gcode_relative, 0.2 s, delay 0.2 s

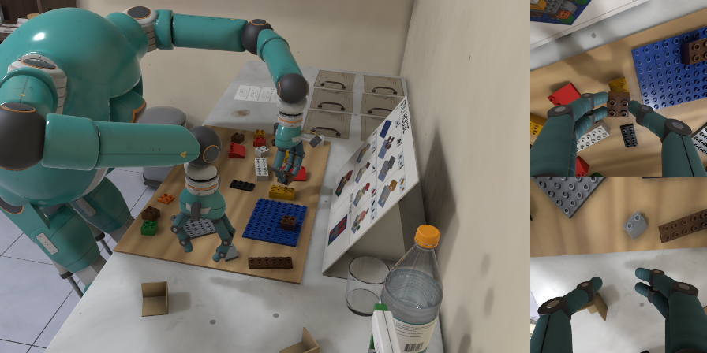R 456 -302 80, -1 0 -100, 100 3 -1, 45, tips 0 -31 146, 12 31 147, -12 31 147. L 555 45 73, 0 1 -100, -32 -95 -1, 25, tips 0 21 144, 12 -21 146, -12 -21 146. Base. Camera 738 -1040 739, -18 83 -52, 97 24 4

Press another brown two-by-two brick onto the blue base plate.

T1 G91 G1 X0.0 Y0.0 Z0.0 A0.0 B0.0 C0.0 S45.2
T2 G91 G1 X-8.6 Y-49.0 Z-2.5 A0.2 B0.1 C6.5 S10.2
